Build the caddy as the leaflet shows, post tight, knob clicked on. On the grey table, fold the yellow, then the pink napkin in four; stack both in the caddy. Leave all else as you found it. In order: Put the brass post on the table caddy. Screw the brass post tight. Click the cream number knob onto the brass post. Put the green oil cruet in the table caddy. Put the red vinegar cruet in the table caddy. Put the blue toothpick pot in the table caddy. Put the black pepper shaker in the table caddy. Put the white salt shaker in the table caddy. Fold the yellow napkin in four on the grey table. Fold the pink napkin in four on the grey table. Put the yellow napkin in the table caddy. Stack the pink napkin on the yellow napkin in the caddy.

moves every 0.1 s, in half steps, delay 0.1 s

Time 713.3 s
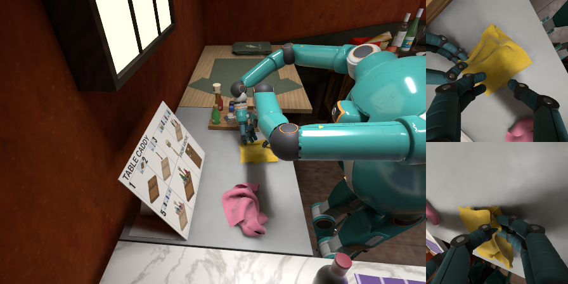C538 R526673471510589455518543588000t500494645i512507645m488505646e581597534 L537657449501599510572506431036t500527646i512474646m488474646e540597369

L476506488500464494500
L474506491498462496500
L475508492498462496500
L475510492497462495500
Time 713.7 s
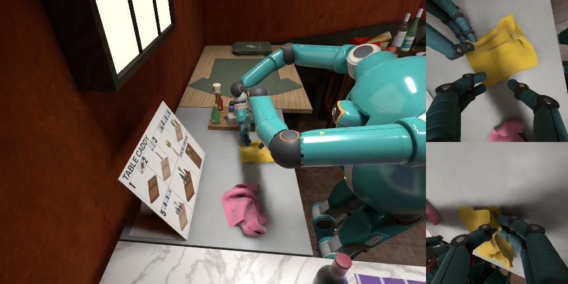C538 R526673471510589455518543588000t500494645i512507645m488505646e581596534 L531658446501599512589505454036t500527646i512474646m488474646e540598365

L477508493495464496500
L478508494497466497500
L480506496498472499500
L485504495498480499500
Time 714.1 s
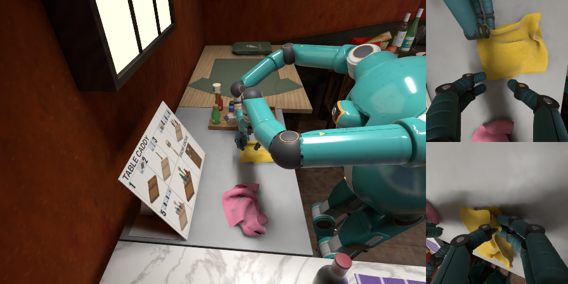C538 R526673471510589455518543588000t500494645i512507645m488505646e581596534 L526659444501599511598501480036t500527646i512474646m488474646e540599365

L493502499498490499500
hold
L500500500
hold
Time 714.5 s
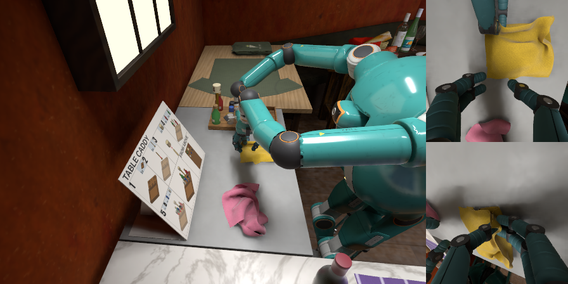C538 R526673471510589455518543588000t500494645i512507645m488505646e581596534 L524660444501600510599500489036t500527646i512474646m488474646e540599366

L500502500t500499500
L502514501496500502500t500495499i500503500m500503500
L503528500490500502500t500499500i500502500m500502500
L503542500486500504500t500495498i500504499m500504499
L504550501486500504500t500501500i500501500m500501500
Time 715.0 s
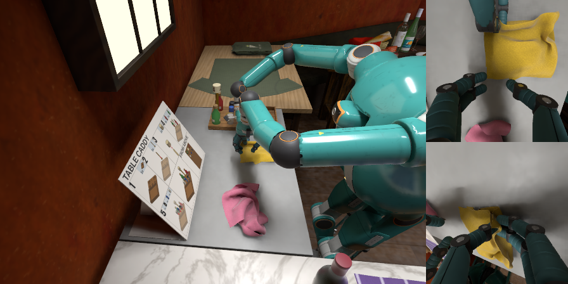C538 R526673471510589455518543588000t500494645i512507645m488505646e581596534 L525663444500600506599500489031t500524645i512476646m488476646e540600368

L503548500i500499500
L500536500i500499501m500499501
L500520500
hold
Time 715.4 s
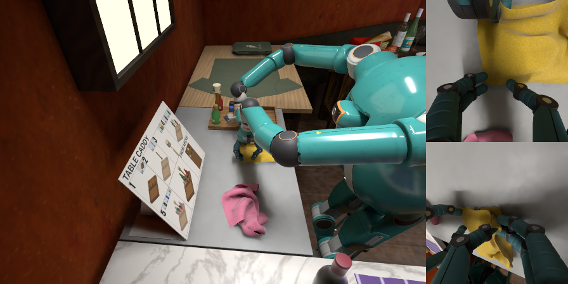C538 R526673471510589455518543588000t500494645i512507645m488505646e581596534 L525673444499600500599501489031t500524645i512476646m488476647e542604372

R500500500
L500500500
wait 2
L500504500
L500508500
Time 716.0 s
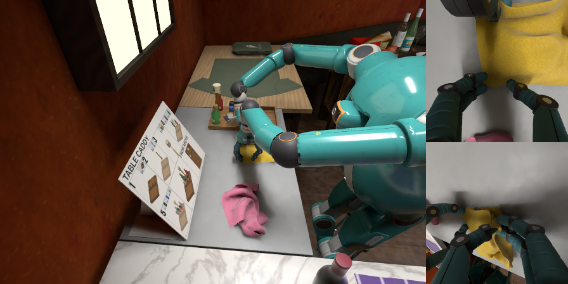C538 R526673471510589455518543588000t500494645i512507645m488505646e581596534 L525674444499600500599501489032t500525645i512476647m488476647e542604372

L500508500
L500508500
L500510500t500501501
Lt500497501i500505500m500505500
L503508500t500496501
L506508500t500496500i500505500m500505500
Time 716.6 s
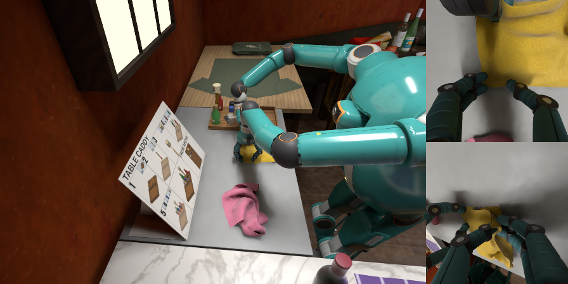C538 R527673471510589455518543588000t500494645i512507645m488505646e581596534 L525674444499600501599501489030t500524645i512477647m488477647e542605372

L506508500t500495500i500505500m500505500
L507506498t500496500i500505500m500505500
L507506498t500496501i500505500m500505500
L505506497t500496501i500505500m500505500
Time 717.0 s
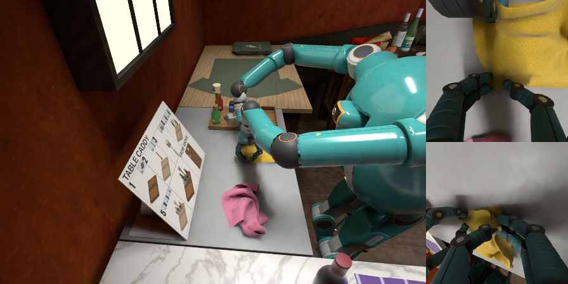C538 R527673471510589455518543588000t500494645i512507645m488505646e581597534 L526674444499600501599501489017t500518645i512484647m488484647e542605372

L505508497t500496501i500505500m500505500
L507508498t500496500i500505500m500505500
L507508498t500496500i500505500m500505500
L507508498t500496500i500505500m500506500
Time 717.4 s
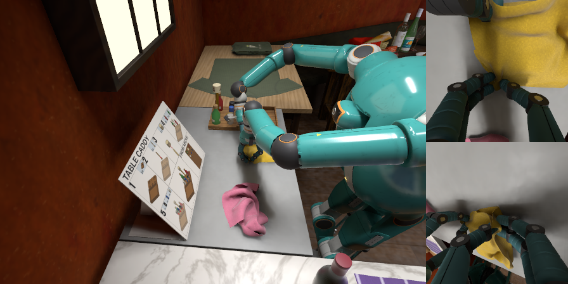C538 R526672471510589455518543588000t500494645i512507645m488505646e581596534 L528674443499600501599501489006t500512645i512489647m488489647e542605371

Lt500496501i500506500m500506500
Lt500501500i500506499m500504499
Lt500498499i500503499
L501508498t500492497i500507497m500508497
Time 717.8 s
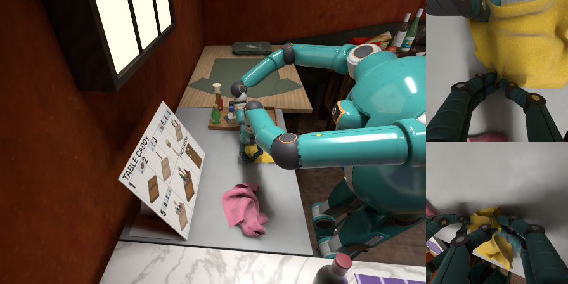C538 R526673471510589455518543588000t500494645i512507645m488505646e581596534 L528674443498600501599502489003t500511646i512491648m488491648e542605371

Lt500485494i500511495m500512495
Lt500483492i500514494m500514494
Li500511495
L503506500
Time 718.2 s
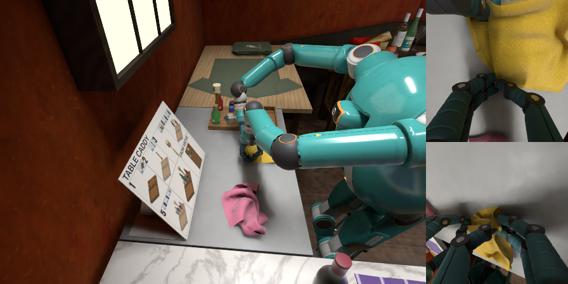C538 R526673471510589455518543588000t500494645i512507645m488505646e581597534 L528675443499600501599501489000t500507645i512495646m488496646e542605371

hold
hold
R500490500504500498500 L500488494498500499500
R501478498508500499500 L497468492
R501466498513498501500 L494448489498500499500
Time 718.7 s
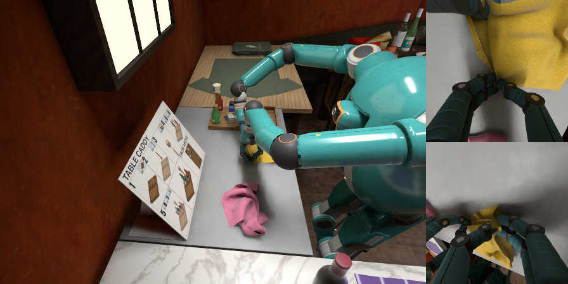C538 R526671471511589457519541589000t500494645i512507645m488505646e581596534 L528673443499600500599501489000t500507645i512495646m488496646e542605370

R503464500514496499500e488464492 L495442488
R502468501514498496500 L493446486
R500474503513500498500 L495458488500500497500
R500488503 L498476490
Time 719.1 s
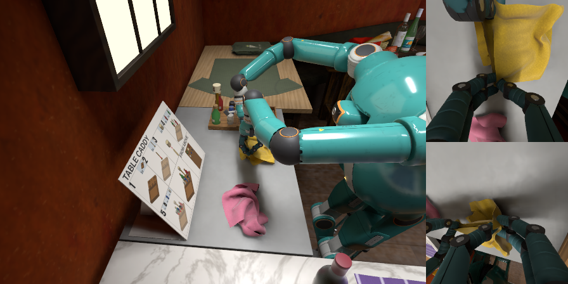C538 R527663470512593466517532593000t500494645i512507645m488504646e578588532 L527660441500600500599500489000t500507644i512494646m488496646e540597368

R500498506
Lt500487494
R499502507503500500500 L498500496
R499502507
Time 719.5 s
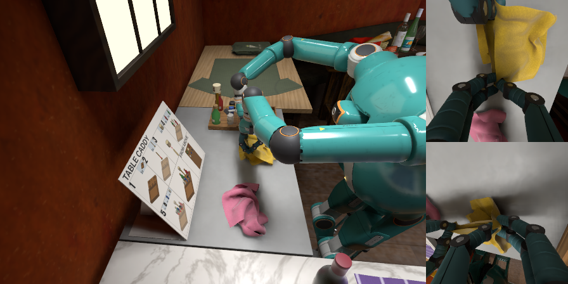C538 R527662470512593466517531593000t500494645i512507645m488504646e578588532 L527659440500600500599500489000t500507644i512494647m488496646e540597367

hold
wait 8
R504484501 L502482489500500500500
R507462495504500498500 L504462483503500500500
R509434487506498500500 L508436475507500498500
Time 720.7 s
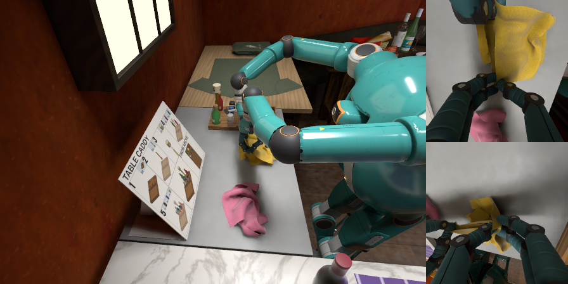C538 R527661469512594467517531594000t500494645i512507645m488504646e578587532 L527658440500600501599500489000t500507645i512494647m488496646e540596367

R513418479507498498500 L512418468510500498500
R514404475507500498500 L513402464511500499500
R515398473507500498500 L514400462510500498500
R515396476507498498500e496442486 L513398464508500497500
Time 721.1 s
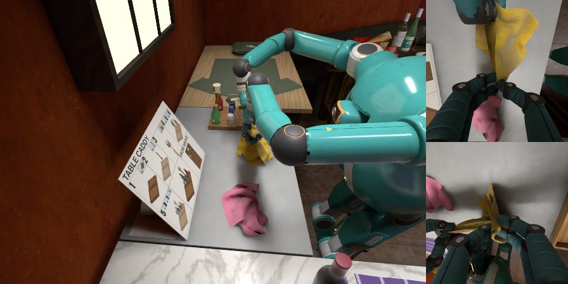C538 R530644464513595470516528595000t500494645i512507645m488504646e577579531 L529641435501600508599500489000t500507644i512494647m488496646e538588357

R514396478 L513396466507500498500
R511394478504500498500 L512396468
R511396478 L511398469
R511398481 L509398471
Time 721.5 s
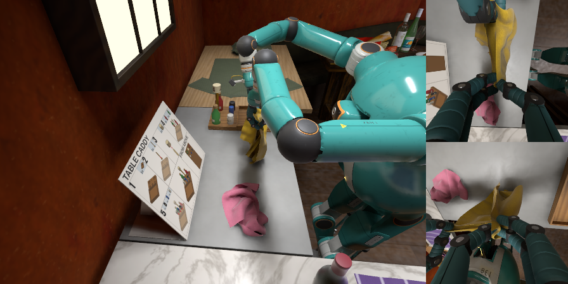C538 R532621458513595473516525596000t500493645i512507645m488504646e576567528 L532619429501599513599500489000t500506644i512494647m488496646e539578349

R510406482 L508404472
R506424487 L506426478e510450488
R505448491 L503448481e512452486
R503474497 L502472489e509470489
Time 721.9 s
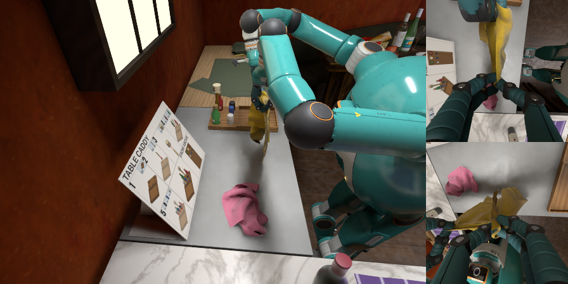C538 R534601453513595473516524596000t500493645i512507645m488504646e575559524 L534600424501599514599500489000t500506644i512494647m488496646e541567347

R500492503 Le504488493
hold
L498500496
L498496496500500500500
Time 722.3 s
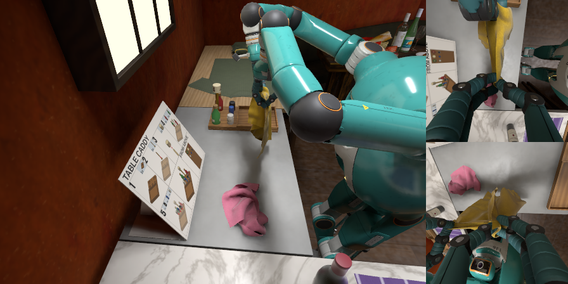C538 R535598452514595473516524596000t500493645i512507645m488504646e575558523 L534597423502599513599500489000t500506644i512494647m488496646e541563346

hold
hold
hold
hold
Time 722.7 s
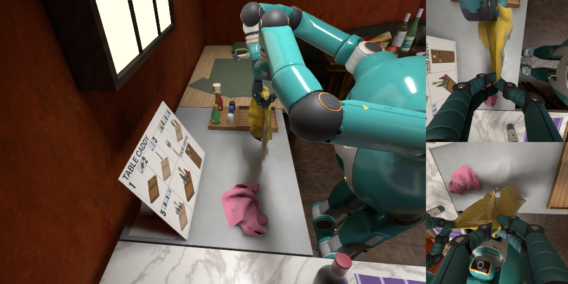C538 R535597452514595473516525596000t500493645i512507645m488504646e575558523 L534596423502599514599500489000t500506644i512494647m488496646e542563345

hold
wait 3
R515504513504500501500 L518502507
R533506523507498504500e527488524 L534504519
R548504531509498508500 L547504528
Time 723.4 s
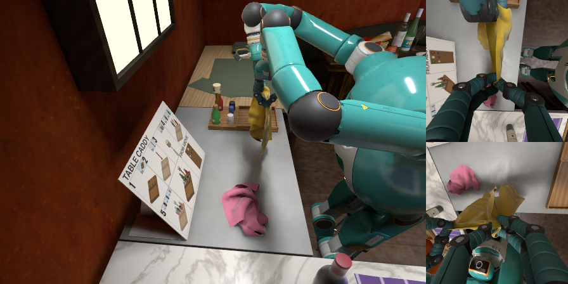C538 R537598453513596475516523596000t500493645i512507645m488504646e576557524 L536597424502599514599500489000t500506644i512494647m488496646e541563346

R550506530509500508500 L552506529
R542516525509500505500 L543516524
R527526518506500502500 L525526517
R503540505504500501500 L505540504
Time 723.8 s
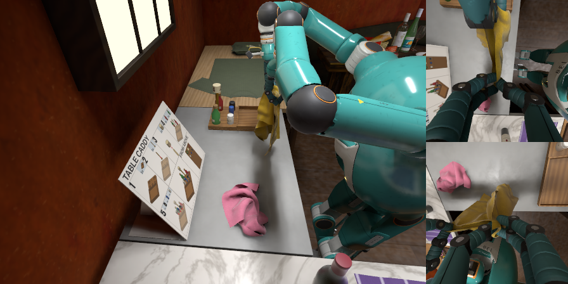C538 R546600459508598480514519597000t500494645i512507645m488504646e583555530 L546599430501599514599500489000t500506644i512494647m488496646e541562351

R484552497 L485550493
R468560488 L468558485
R454562486 L455562482
R444566486 L445564481
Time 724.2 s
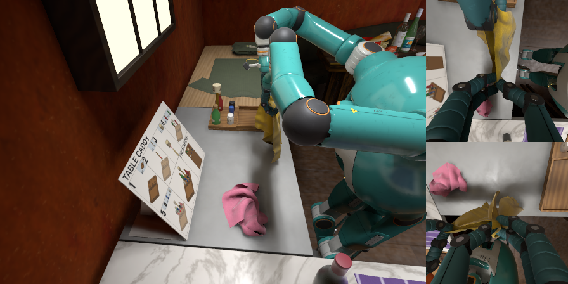C538 R542611457508598481514517597000t500494645i512507645m488504646e581559530 L542610429502599513599500489000t500506644i512494647m488496646e540568350

R439568484 L438566483
R435568483 L435568481
R435568483500500500500 L435568481
R435570483 L435568481
